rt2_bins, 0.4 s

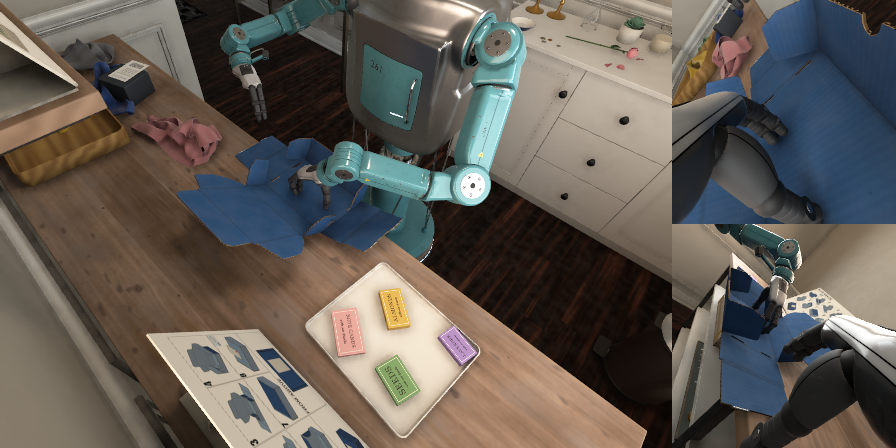R 387 -284 885, 18 36 -91, 38 83 41, 96, tips 15 -12 123, 21 105 124, 4 106 125. L 467 31 816, 7 0 -100, -14 99 -1, 81, tips 15 3 124, 21 -94 125, 4 -93 125. Base. Camera 910 531 1575, -45 -41 -80, -70 71 3

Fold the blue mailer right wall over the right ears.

0 111 120 101 173 131 92 45 128 136 128 128 119 128 128 118 128 128 128 128 128 128 128 48 128 128 128 128 128 128 128 128 128 128 128 128
